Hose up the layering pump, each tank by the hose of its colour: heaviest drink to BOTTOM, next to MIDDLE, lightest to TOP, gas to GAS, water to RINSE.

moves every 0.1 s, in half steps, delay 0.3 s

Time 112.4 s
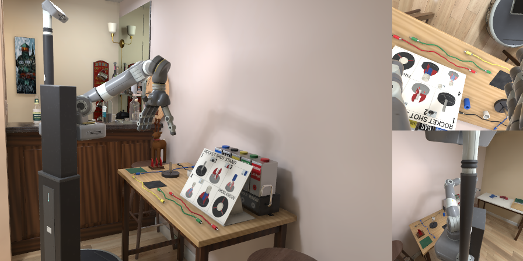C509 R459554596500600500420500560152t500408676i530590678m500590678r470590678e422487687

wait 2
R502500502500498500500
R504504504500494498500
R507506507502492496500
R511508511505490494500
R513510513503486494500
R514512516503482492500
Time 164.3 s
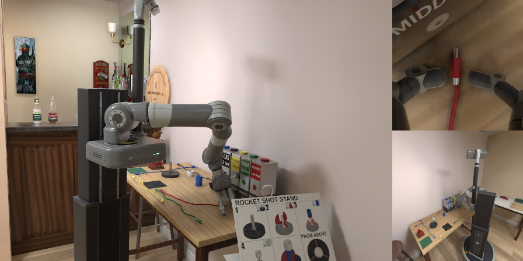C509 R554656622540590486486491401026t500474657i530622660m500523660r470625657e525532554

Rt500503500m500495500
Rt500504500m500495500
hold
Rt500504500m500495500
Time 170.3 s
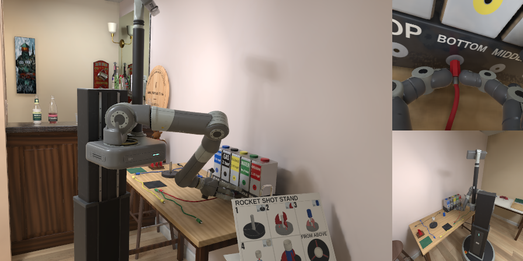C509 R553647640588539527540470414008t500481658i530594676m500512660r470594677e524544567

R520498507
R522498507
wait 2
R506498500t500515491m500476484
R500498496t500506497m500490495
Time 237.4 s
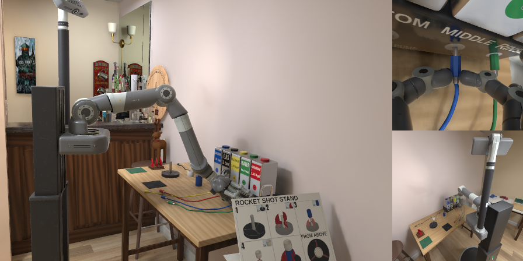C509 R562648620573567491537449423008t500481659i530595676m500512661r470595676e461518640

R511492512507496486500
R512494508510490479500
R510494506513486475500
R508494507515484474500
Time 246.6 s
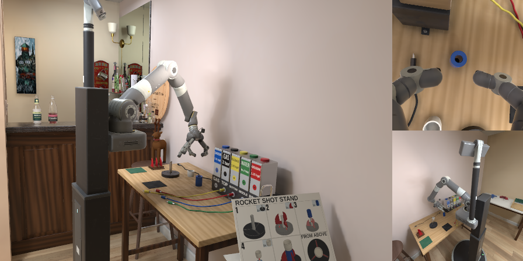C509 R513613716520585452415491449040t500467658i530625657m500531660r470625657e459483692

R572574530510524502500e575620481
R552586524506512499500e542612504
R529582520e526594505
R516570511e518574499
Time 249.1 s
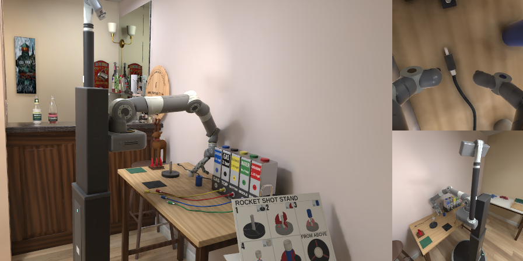C509 R535648727501595469403493476037t500469658i530625657m500529660r470625657e496530676

R500512498t500503500m500495500
Rt500503500m500495500
Rt500503500m500495500
R498502500t500503500m500495500
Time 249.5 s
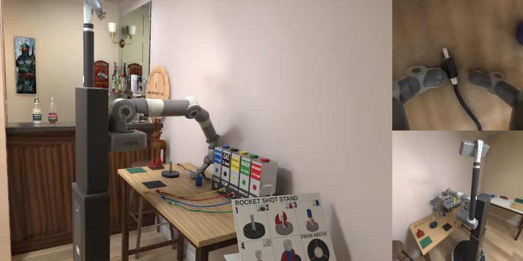C509 R535656727501595469403493477028t500473658i530625657m500524660r470625657e495535677

Rt500504500m500495500
Rt500504500m500495500
Rt500504500m500495500
Rt500504500m500495500
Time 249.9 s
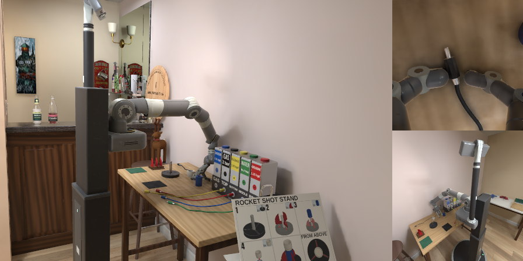C509 R535656727501595469403494477018t500476658i530625657m500517660r470625657e495535677

Rt500502498i500499501m500495497r500499501
Rt500509494i500496504m500485490r500495505
Rt500515490i500493506m500476482r500493506
R500500500t500513492i500493506m500480487r500493506
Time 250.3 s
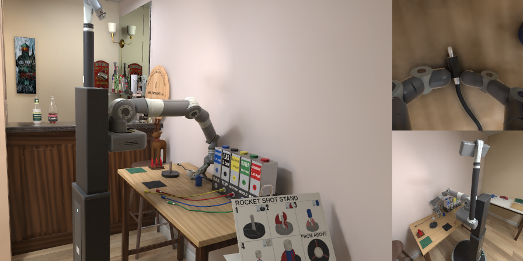C509 R535656727501595469403494476011t500479658i530625657m500514661r470625657e495535677

Rt500511494i500492506m500484492r500492506
Rt500509496i500492506m500487494r500492506
Rt500511494i500492506m500484492
R500496500500498498500t500514492i500492505m500480488r500492506
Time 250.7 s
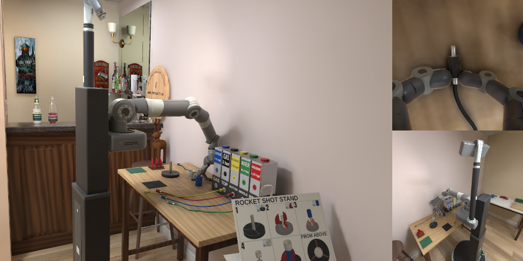C509 R535657727501595469403493476008t500480657i530618662m500512658r470619662e495535677

R495474503498494498500t500516491i500492505m500478486r500492506
R491444506494488497500t500517489i500492505m500475483r500492505
R482410511485482495500t500518488i500492505m500474482r500492505
R475388516477476494500t500516490i500492504m500476485r500493504
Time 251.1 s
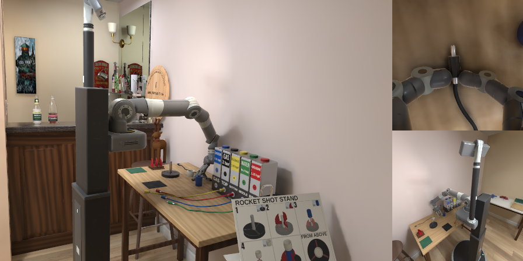C509 R535655727501595469403493475008t500480658i530609669m500511659r470614666e495532677

R472382521469470492500t500518488m500474482r500492505e459442545
R472382519463466489500e452450552
R472388519460462484500i500496501e443450556
R474390522461460480500e439450554
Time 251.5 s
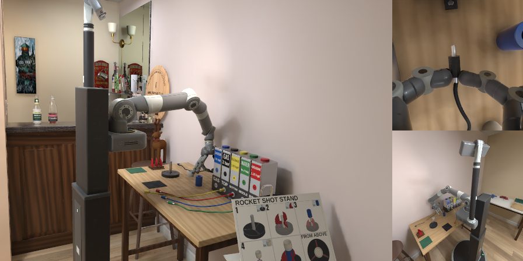C509 R531638729509592461407494463008t500480658i530601674m500511659r470605671e492521680

R478386518463462479500e441448544
R485382515466464477500e444444530
R494378511470468476500e450442517
R500374510475474479500e454442506
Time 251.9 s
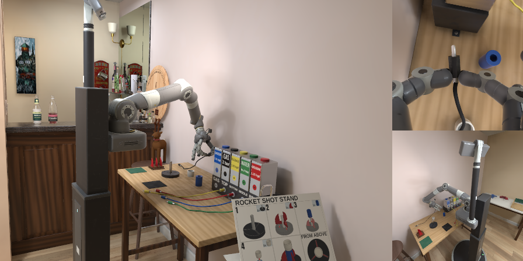C509 R525610733537574443422491438007t500481658i530594676m500511659r470599675e477505692

R507374507479478482500e460440495
R512374502481480482500e466442488
R516374501485484483500e471444480
R518374499488488486500e474448475
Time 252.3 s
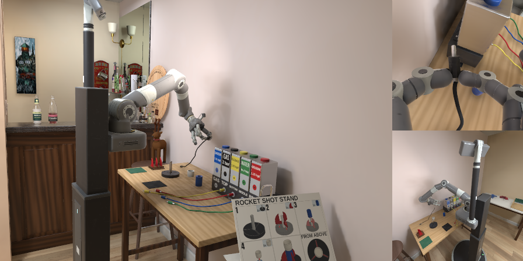C509 R525582736561554442437489423007t500481658i530594676m500511659r470599675e467491692

R519374497490488488500e477450471
R519374495490488488500t500517489i500500501m500476484r500500499e478452467
R514376488490490488500e476450463
R504376480492490490500t500518489m500474483e472444454
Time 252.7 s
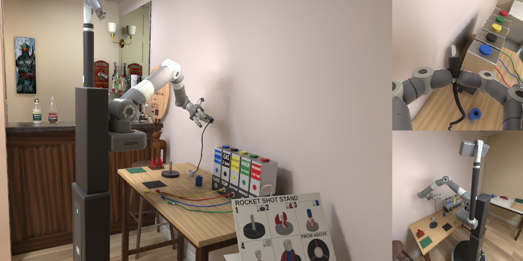C509 R529554736573541446446487417007t500481658i530594676m500511659r470599675e462479686

R484382466492486490500t500517489m500476484r500496501e460432440
R462394452494484489500r500495502e447424427
R436424437496484491500t500514491i500498500m500480488r500494503e432424420
R416454427497486495500t500511493i500497501m500485491r500495503e418428418
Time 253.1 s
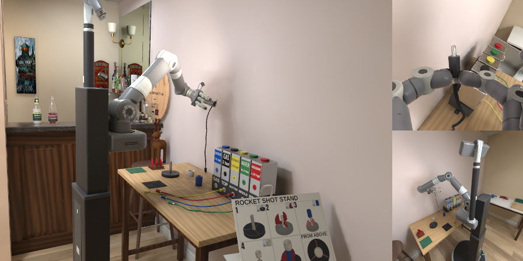C509 R531526733581532451453486413007t500481658i530594677m500511659r470599674e455465675

R402486425496488499500t500512492i500498500m500483490r500498501e411440422
R396508426498490502500t500514491i500501500m500481488e407452432
R390520437498490502500t500515490i500502499m500478486r500502499e407464442
R385526450498488502500t500517489m500476484e413474451
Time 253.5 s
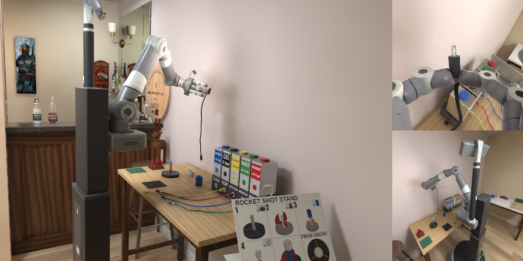C509 R516511719589525461464485408007t500481658i530592677m500511659r470593677e437449656

R380532469497488504500t500518488m500474483
R378532489497486504500
R379534514498484502500i500501500
R382536533498484502500
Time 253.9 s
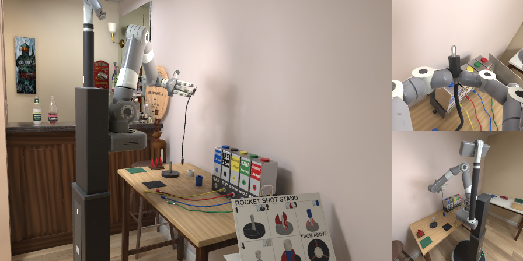C509 R491515706592524471474484405007t500481658i530593677m500511659r470594677e418443644

R388538552496484501500
R396540564496484501500
R403548571496484501500
R417560566494486501500
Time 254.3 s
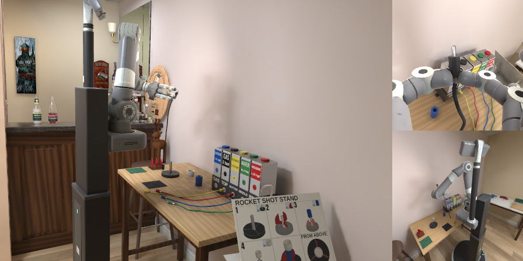C509 R465522710596524483488482403007t500481658i530595676m500511659r470594677e417444649

R461584535491494504500
R511602498490504508500
R555598466490512510500
R577582447492514511500
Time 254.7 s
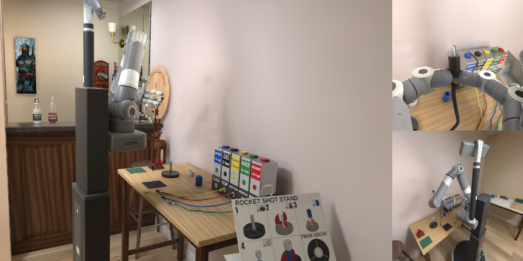C509 R446534723597523493499477403007t500481658i530595677m500511660r470594677e421452671

R585570437494516511500e561516501
R587562435494518511500e568516494
R591562436496516511500e569516489
R589564435496514511500e572518485
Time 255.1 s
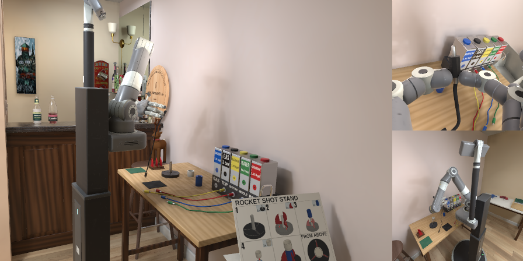C509 R458554715594528482491470405007t500481658i530595677m500511660r470594677e432457678

R585566435496512511500e576524484
R585570437495508513500e581530481
R583574438495504513500e584534475
R574572443495502513500e580536472
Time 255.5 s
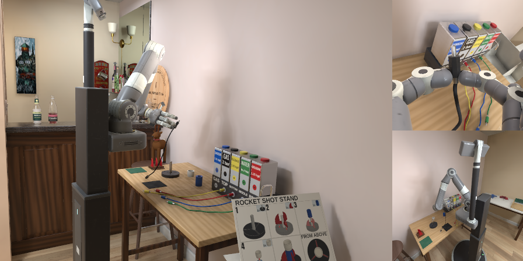C509 R478568701589534470482465408007t500481658i530595677m500511660r470594677e448462676

R543546465498500510500
R512514490
hold
Rt500515490i500498500m500479487r500499500
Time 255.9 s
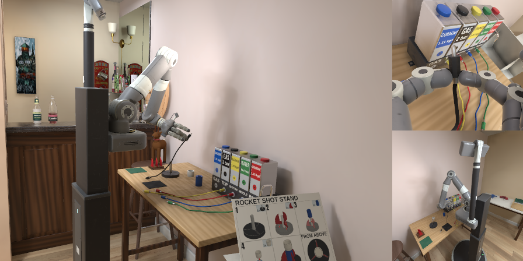C509 R496584688584541464482460410007t500481658i530595677m500511660r470594677e464469672

Rt500512492i500495502m500484491r500495502
Rt500509494m500489495
R500500500i500499501r500499501
R502500500i500502499r500502499
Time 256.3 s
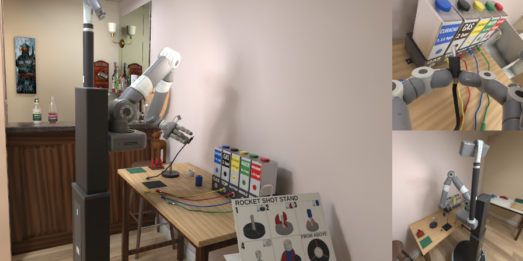C509 R496585687584542465483460410007t500481658i530593677m500511660r470593677e464469671

hold
hold
Ri500502499r500502499
hold
